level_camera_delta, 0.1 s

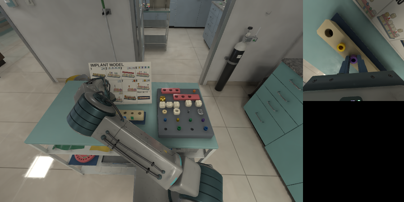R -268 659 499, 0 100 -1, 63 1 78, 21. Base. Camera 736, 0 75 66, 100 0 0

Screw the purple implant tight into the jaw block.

R500499500500521500479 B500500500
